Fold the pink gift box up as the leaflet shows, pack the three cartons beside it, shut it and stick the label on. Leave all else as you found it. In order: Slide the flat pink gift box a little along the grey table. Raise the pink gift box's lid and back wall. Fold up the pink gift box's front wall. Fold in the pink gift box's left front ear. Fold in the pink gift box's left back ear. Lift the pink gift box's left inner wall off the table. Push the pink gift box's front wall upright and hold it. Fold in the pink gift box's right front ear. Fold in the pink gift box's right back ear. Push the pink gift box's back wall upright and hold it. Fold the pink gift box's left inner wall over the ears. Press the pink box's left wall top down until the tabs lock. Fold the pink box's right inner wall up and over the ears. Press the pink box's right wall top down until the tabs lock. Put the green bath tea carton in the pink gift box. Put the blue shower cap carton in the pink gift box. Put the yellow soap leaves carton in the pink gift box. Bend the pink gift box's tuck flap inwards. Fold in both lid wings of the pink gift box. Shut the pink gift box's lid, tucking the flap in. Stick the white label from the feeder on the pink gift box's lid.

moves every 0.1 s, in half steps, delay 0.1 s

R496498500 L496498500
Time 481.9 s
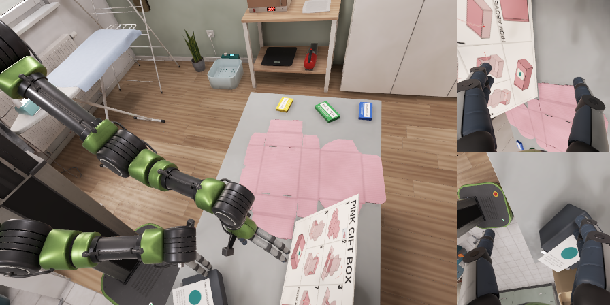C551 R433697311500600500587500450126t500425646i512574647m488574647e364619300 L492687312541588476424548544126t500575645i512426647m488426647e407624361

R500484500495514504500 L496488498495506502500
R506466501487538511500 L496476495487514507500
R510446503479558518500 L497462494481520510500
R508436506475568525500 L497456494477524513500t500499500i500501500m500501500
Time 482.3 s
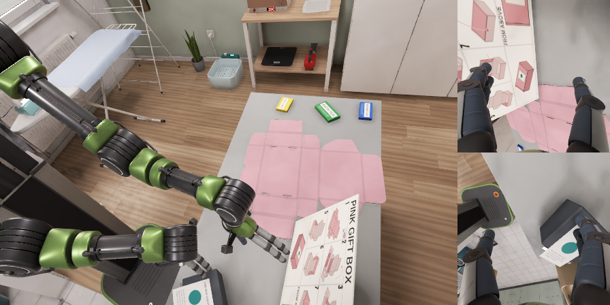C551 R434695311497600498583501443126t500425646i512574647m488574647e365618300 L491685312540588472425548545126t500575645i512426647m488426647e407624362

R510432507474570525500 L498452490475528509500t500497501i500502501m500502501
R513434505473570522500 L500450487472532506500t500491503i500507502m500507502
R516440499471566516500 L504452484470534500500t500497500i500501500m500501500
R518448496474558511500 L506452485471536499500t500492503i500507502m500507502
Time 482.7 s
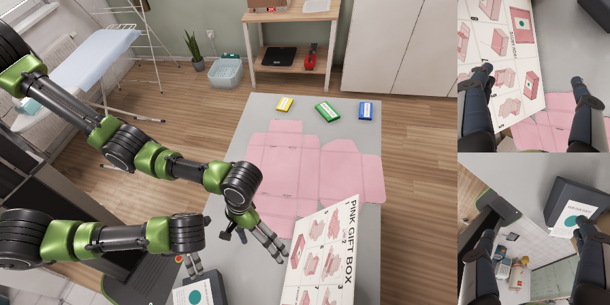C551 R436683312478597486549498413126t500425646i512574647m488574647e371611301 L492677309527583452430551550124t500570647i512430648m488430648e410623364

R520456492476542503500 L506454485473536495500t500501498i500501499m500501499
R520466488479528498500 L506456485478534495500t500499499i500502499m500502499
R522476484481510492500 L506462485481532492500t500501498i500501499m500501499
R524484481484496487500 L506466485487530491500t500497499i500503499m500503499
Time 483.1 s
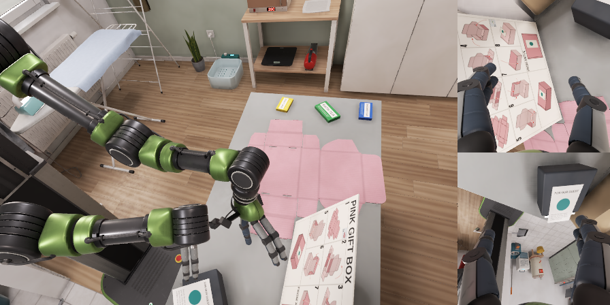C551 R440676311472593478527486405126t500425646i512574647m488574647e375605301 L493669306517574436443561555118t500568646i512433647m488433647e413621366

R525492477488482485500 L505472487489530490500
R525498475489472483500 L503474486494528490500t500496499i500504499m500504499
R526502473489462483500 L500478487497528489500t500496500i500504500m500504500
R527506471491454482500 L499484488499528488500t500495500i500505500m500505500
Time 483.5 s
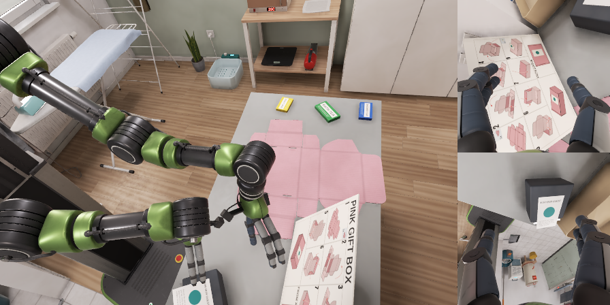C551 R446675306482593469535476409126t500425646i512574647m488574647e376604302 L494665304509570429456567560110t500564646i512437647m488437647e416618366

R527508471491446482500 L499486488502528488500t500495500i500505500m500505500
R527510469492440485500 L499488488505528487500t500495500i500505500m500505500
R526512468491436486500 L498490487507526488500t500495500i500505500m500505500
R526512468492434489500 L498492487507526488500t500495500i500505500m500505500
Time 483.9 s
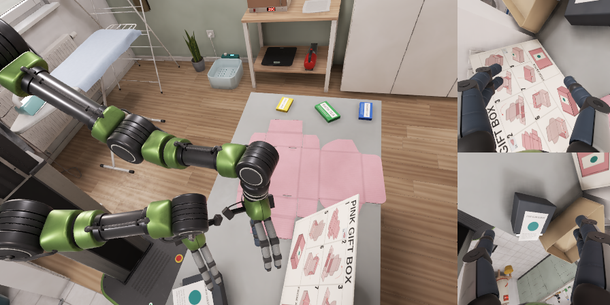C551 R452677301503592462558467426126t500425646i512574647m488574647e375606303 L494663302502570429472569567099t500559646i512442647m488442647e418615364

R522512466493430492500 L497494489509526487500t500495500i500505500m500505500
R519512467492428494500 L495496488511528488500t500495500i500506500m500506500
R516510465493424496500 L495496488512528486500t500495500i500505500m500505500
R512510468492424498500 L495496488514528487500t500494500i500506500m500506500
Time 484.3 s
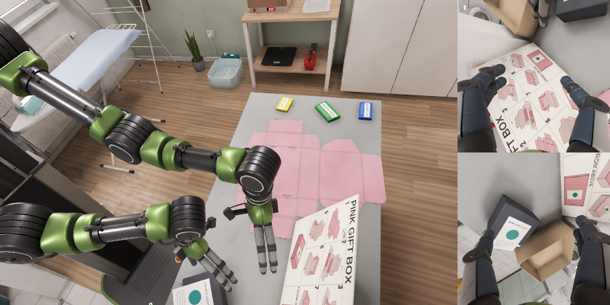C551 R457679296523590463581461456126t500425646i512574647m488574647e373609303 L494662300496574433488567574088t500553646i512448647m488448647e419612362

R508508468492422503500 L494498490514528487500i500505500m500505500
R503508468492422507500 L493498487515528488500t500495500i500505500m500505500
R497506467492422511500 L493500487515528488500t500495500i500505500m500505500
R492504469493424514500 L492500489516528486500t500494500i500505500m500505500
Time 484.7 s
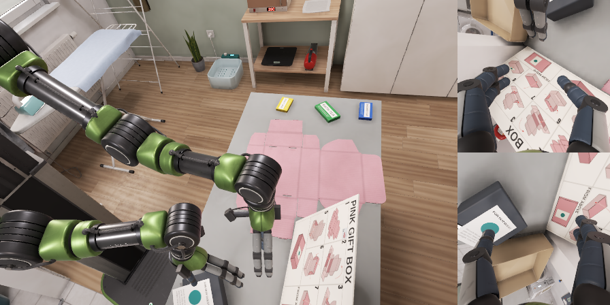C551 R459681291536589473593462499126t500425646i512574647m488574647e370613301 L494662298491580440506561579076t500547646i512454647m488454647e420609358

R483504468493426517500 L492500489518528487500t500495500i500505500m500505500
R478502468494426520500 L492500489518530487500t500495500i500506500m500506500
R471498469495428522500 L492500489518530487500t500495500i500505500m500505500
R467496469496430525500 L492500489518530487500t500495500i500506500m500506500
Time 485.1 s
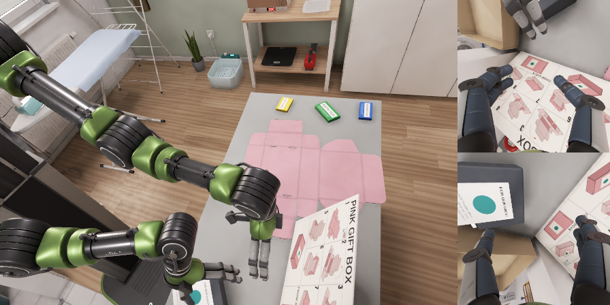C551 R457682285536592486587472540126t500425646i512574647m488574647e366617299 L493663297488586450524551583064t500541646i512460647m488460647e420606354

R461492471497434528500 L492500489519530485500t500495500i500505500m500505500
R456490472498438530500 L492502489521530486500t500495500i500505500m500505500
R449484473498440533500 L490502488521532486500t500495500i500505500m500505500
R441480471499440536500 L490500488523534487500t500498500i500501500m500501500
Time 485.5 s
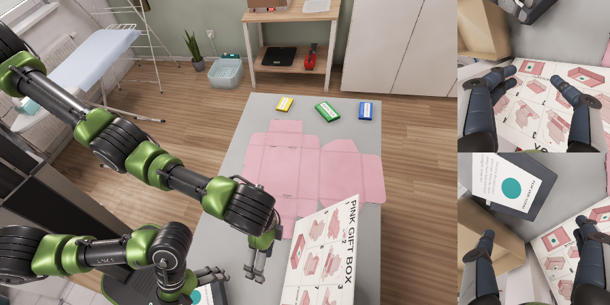C551 R451681281524597497568486572126t500425646i512574647m488574647e363620297 L493664295487592463542539582053t500535646i512465647m488465647e419603349

R448482475499450531500 L489500490519530490500t500492498i500506499m500506499
R465488484 Lt500498500i500503500m500503500
Lt500493499i500505499m500505499
Lt500501501i500500501m500500501
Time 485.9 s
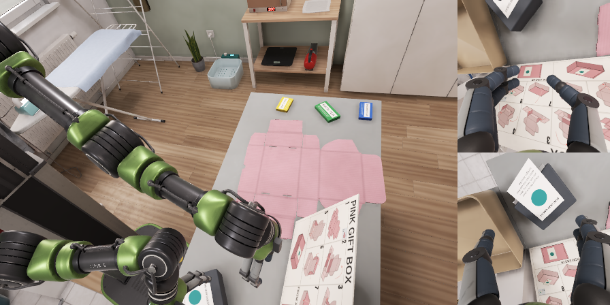C551 R443679277508600501549495587126t500425646i512574647m488574647e361623295 L492664293487596474557529577043t500530645i512470646m488470646e418600345

hold
R499498502500500500500
Lt500502500
hold
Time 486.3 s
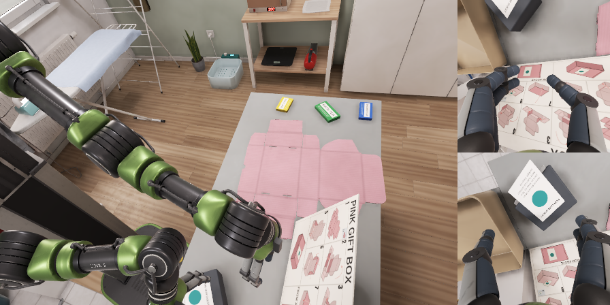C551 R443679277508600500549496587126t500425646i512574647m488574647e361623295 L492664294487596474557529577044t500531646i512469647m488469647e418600345

L492496503
hold
L492496503
L492496503
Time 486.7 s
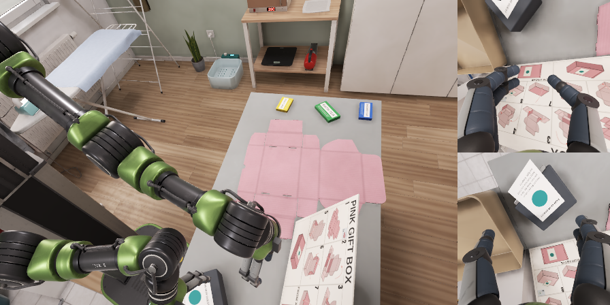C551 R444679277508600501549496587126t500425646i512574647m488574647e361623295 L492664294487596474557529577045t500532645i512469647m488469647e418601345

hold
hold
hold
B500501501
B502506503
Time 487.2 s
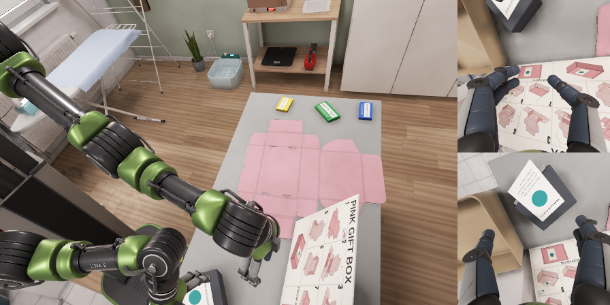C551 R444679277508600501549496587126t500425646i512574647m488574647e361623295 L491664294487596474557529577045t500532645i512469647m488469647e418602345

B504515507
B507525512
B509534517
B512543521
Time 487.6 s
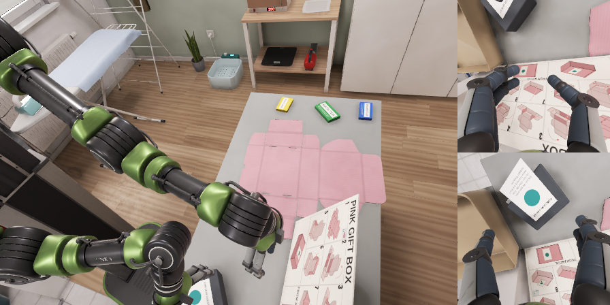C551 R448679282508600501547495588126t500425646i512574647m488574647e366623300 L495664300488596474555528578045t500532645i512469647m488469647e422602351

B513550524
B514556527
B515560530
B516563531
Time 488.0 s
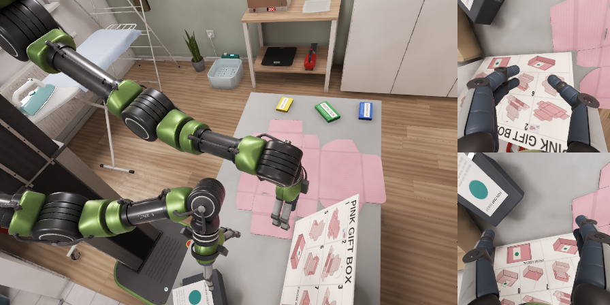C551 R468679308508600501541496591126t500425646i512574647m488574647e384623319 L514664329489596473550529582045t500532645i512469647m488469647e436602374

B517565532
L496498503 B517565532
R497498501 B516564532
B515561530
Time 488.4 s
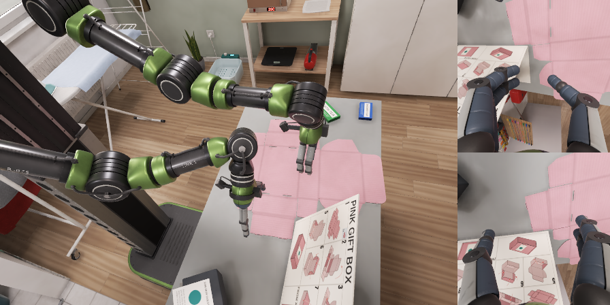C551 R490679343508600502532496594126t500425646i512574647m488574647e406623346 L534664368492596472542529586045t500532645i512469647m488469647e453602406

B515557528
B514551525
B512544522
B509536518
